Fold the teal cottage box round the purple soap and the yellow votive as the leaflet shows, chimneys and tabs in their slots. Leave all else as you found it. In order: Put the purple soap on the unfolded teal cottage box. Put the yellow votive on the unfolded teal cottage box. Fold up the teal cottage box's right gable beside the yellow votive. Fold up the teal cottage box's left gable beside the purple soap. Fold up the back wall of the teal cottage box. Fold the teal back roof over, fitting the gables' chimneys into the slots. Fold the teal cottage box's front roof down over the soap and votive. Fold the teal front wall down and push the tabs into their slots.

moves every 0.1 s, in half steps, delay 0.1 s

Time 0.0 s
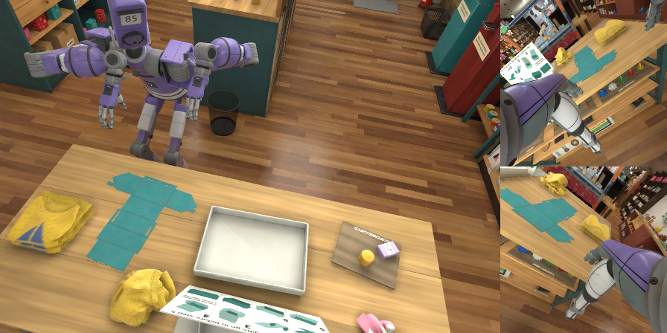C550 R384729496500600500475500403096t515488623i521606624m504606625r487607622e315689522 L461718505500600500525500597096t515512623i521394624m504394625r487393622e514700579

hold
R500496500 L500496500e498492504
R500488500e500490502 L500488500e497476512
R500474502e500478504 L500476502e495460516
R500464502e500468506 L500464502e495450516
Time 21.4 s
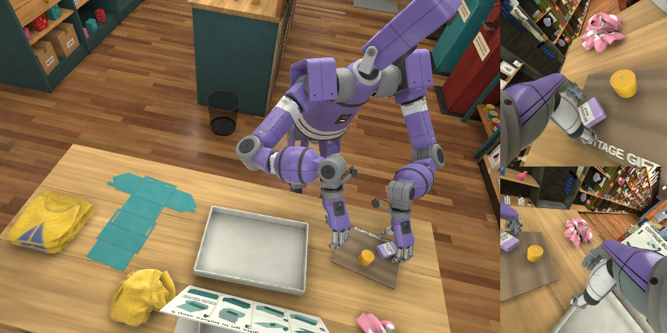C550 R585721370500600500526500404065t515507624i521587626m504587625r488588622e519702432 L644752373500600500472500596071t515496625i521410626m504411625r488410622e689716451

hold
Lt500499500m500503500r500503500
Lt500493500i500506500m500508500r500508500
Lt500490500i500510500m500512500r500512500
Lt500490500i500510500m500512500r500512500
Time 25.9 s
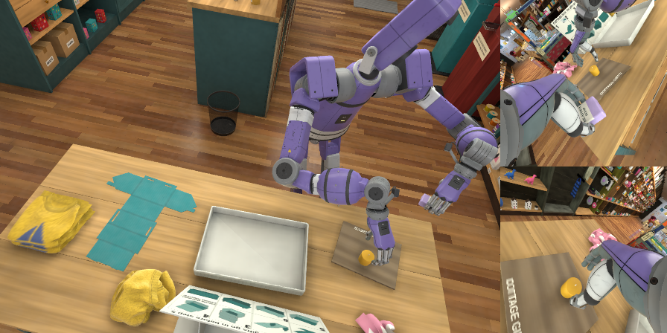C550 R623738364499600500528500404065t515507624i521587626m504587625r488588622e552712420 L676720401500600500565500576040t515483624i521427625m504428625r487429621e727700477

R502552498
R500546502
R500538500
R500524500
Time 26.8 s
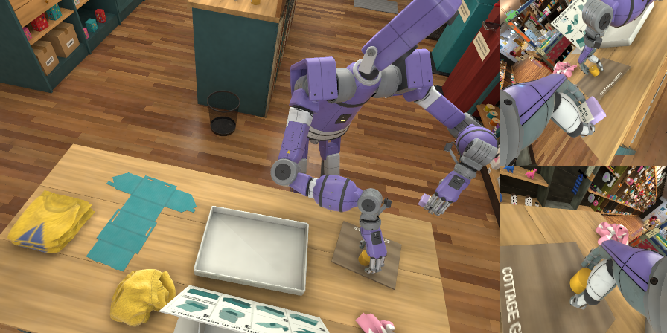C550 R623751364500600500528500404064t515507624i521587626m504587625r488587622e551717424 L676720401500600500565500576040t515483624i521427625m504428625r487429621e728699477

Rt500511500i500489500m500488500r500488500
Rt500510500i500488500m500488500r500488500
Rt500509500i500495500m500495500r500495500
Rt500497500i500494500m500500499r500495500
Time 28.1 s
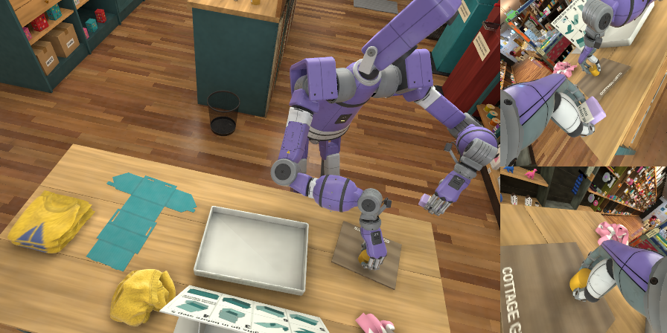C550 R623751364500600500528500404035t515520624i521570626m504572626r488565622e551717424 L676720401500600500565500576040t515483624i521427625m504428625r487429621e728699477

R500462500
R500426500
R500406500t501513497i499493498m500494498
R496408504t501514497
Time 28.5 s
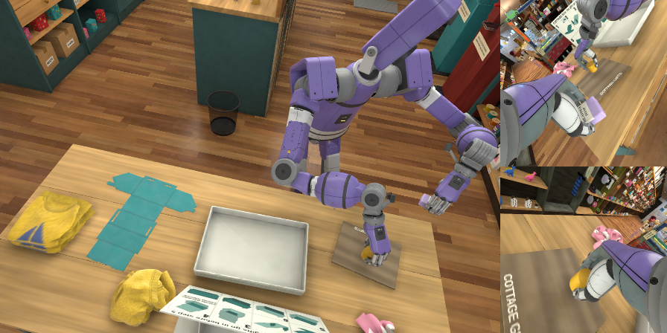C550 R623744364500600500528500404035t515520624i521570626m504572626r488565622e551715422 L676720401500600500565500576040t515483624i521427625m504428625r487429621e728699477

R489420515502496500500t501515497i499492498m501493498e491466479
R480432527502490500500t501517496i500491498
R467448544500480500500i500490498
R454462561500468500500 L500498500
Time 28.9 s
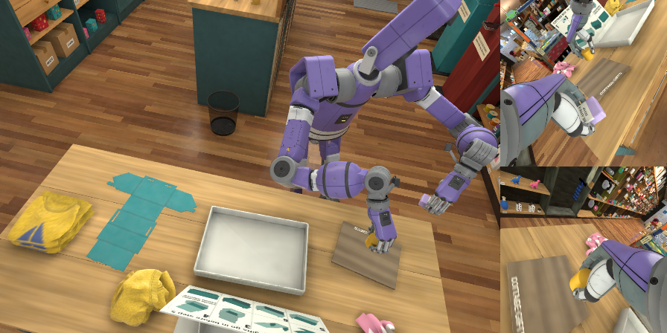C550 R620725368500600500533500405035t516521624i521570625m504572625r488565622e549708418 L676720401500600500565500576040t515483624i521427625m504428625r487429621e728699477

R445474574500462500500m500492498
R447482572502464500500
R465490548502476502500
hold
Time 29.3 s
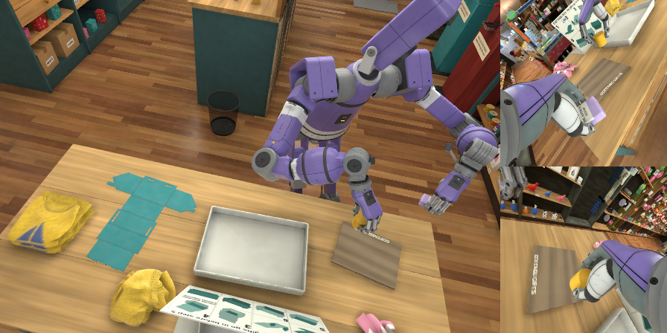C550 R609719382500600499555499416034t516521624i521570626m504571626r488565622e534707424 L676719401500600500565500576040t515483624i521427625m504428625r487429621e728699477

R500502502502498500500
hold
hold
hold
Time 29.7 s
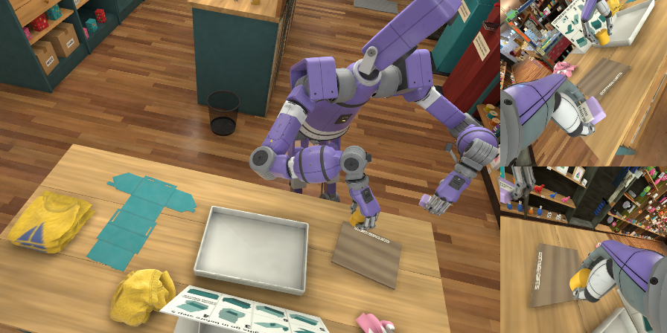C550 R608720383500600500557500418034t516521624i521570626m504571626r488565622e531706425 L676720401500600500565500576040t515483624i521427625m504428625r487429621e728699477

hold
hold
B499498499
B498495498
B498493497
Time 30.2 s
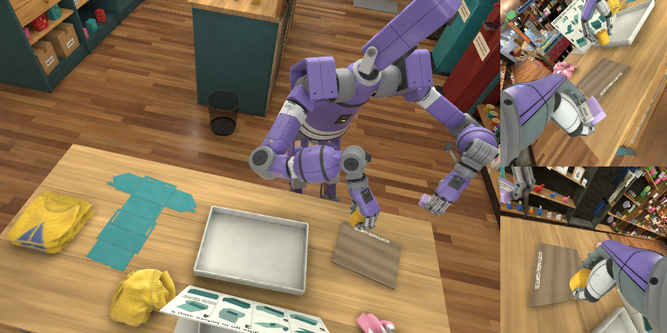C550 R608720384500600500556500417034t516521624i521570626m504571626r488565622e531706425 L676720401500600500565500576040t515483624i521427625m504428625r487429621e727699477

B497491497
B496488496
B495486495
B495484494
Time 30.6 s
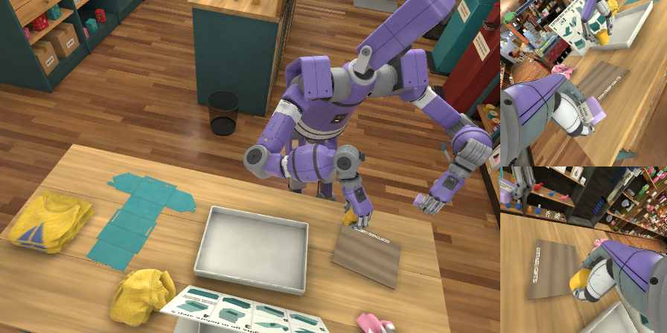C550 R602720384500600500556500417034t516521624i521570626m504571626r488565622e526706426 L670720400500600500566500575040t515483624i521427625m504428625r487429621e723699476

B494482494
B493479493
Lt499482497m501507498 B492477492
B492476491
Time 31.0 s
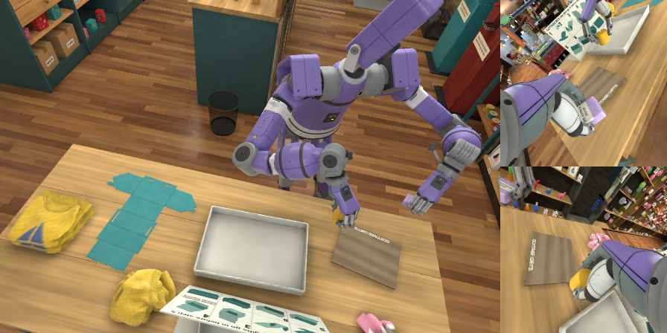C550 R591720385500600500554500416034t516521624i521570626m504571626r488565622e517706428 L659720400500600500568500574040t515483624i521427625m504428625r487429621e714699475

B491474490
B491472489
B490470489
B489468489
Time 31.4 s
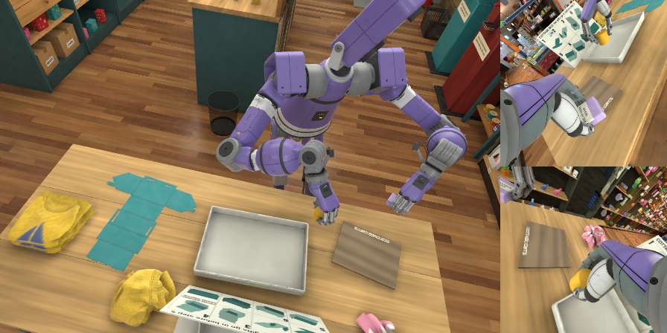C550 R575719386500600500551500414034t516521624i521570626m504571626r488565622e503706432 L644719400500600500570500572040t514483624i521428625m504428625r487429621e702699472

B489467488
B489466488
B488465487
B487463487
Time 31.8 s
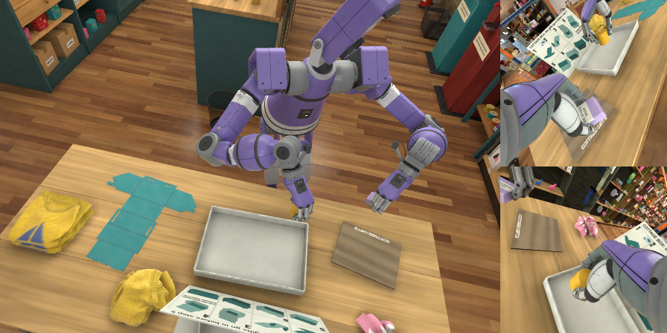C550 R559719389500600500549500413034t516521624i521570626m504571626r488565622e486706437 L628719400500600500572500570040t514483624i521428625m504428625r487429621e686699471

B487462486
B487462486
B487461486
Ri499491498m501491497 B486460486
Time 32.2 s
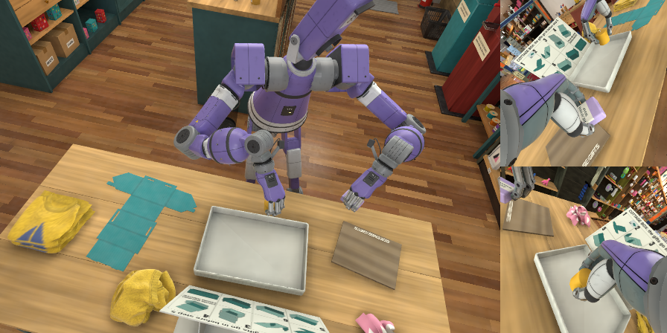C550 R534720393500600500545500410034t516521624i521570626m504571626r488565622e466706444 L604720401500600500575500566040t514483624i521428625m504428625r487429621e667699469

B486460485
B486460485
B486459485
Lt501481497i500509499 B486459485
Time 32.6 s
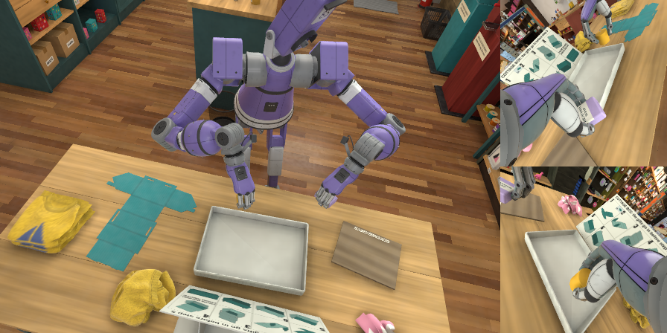C550 R511719398500600500541500409034t516521624i521570625m504571625r488565622e445706452 L581719403500600500578500563040t514483624i521428625m504428625r487429621e648699468

B486459485
B486459485
B486459485
B486460486
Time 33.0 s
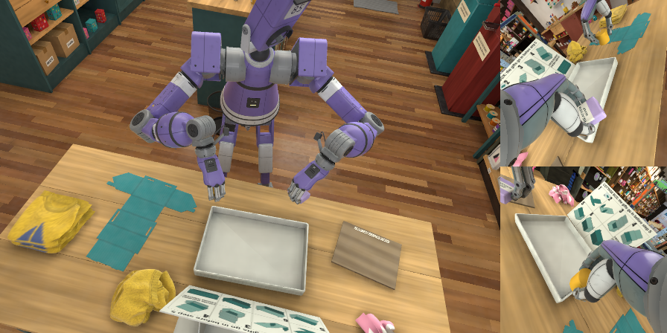C550 R488720405500600500536500407034t516521624i521570625m504571625r488565622e425706461 L558720406500600500581500559040t515483625i521428626m504428625r487429621e628699469

B487462486
B487461486
B487462486
B488463487
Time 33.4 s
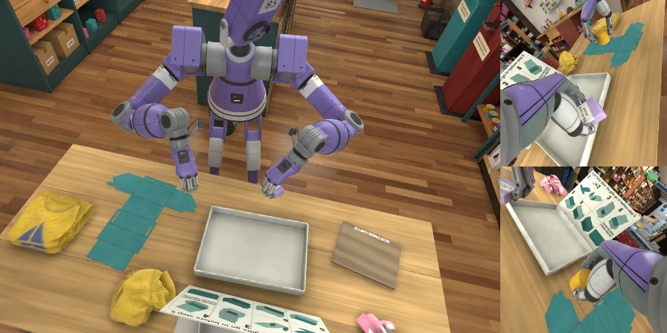C550 R466720412500600500532500405034t516521624i521570625m504571625r488565622e405706471 L536720410500600500583500556040t515483625i521428626m504428625r487429621e608699470

B488465487
B488466488
B489467488
B490468488
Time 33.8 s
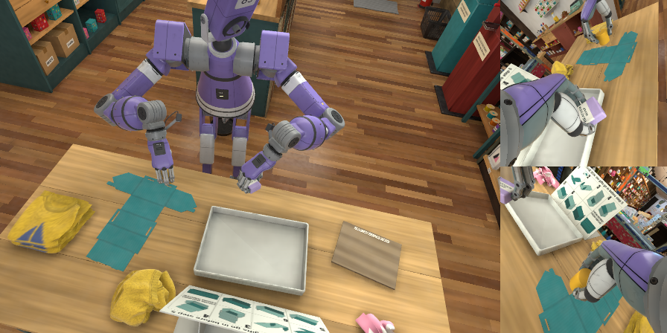C550 R447720419500600500529500404034t516521624i521570625m504571625r488565622e388706480 L517720415500600500585500553040t515483625i521428626m504428625r487429621e591699471

B490470489
B490472490
B491474491
B492476491
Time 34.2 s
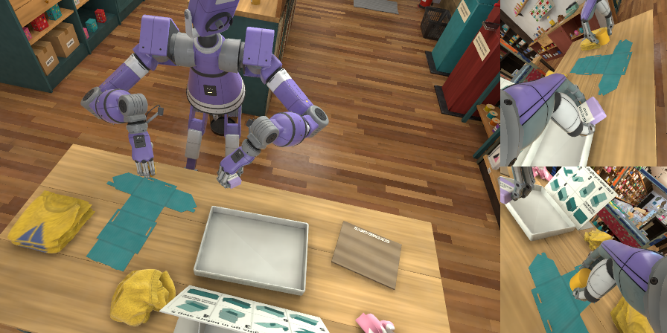C550 R432720424500600500526500403034t516521624i521570625m504571625r488565622e373706489 L502720418500600500586500550040t515483625i521428626m504428625r487429621e576699473

B492478492
B493479492
B494481493
B495484494
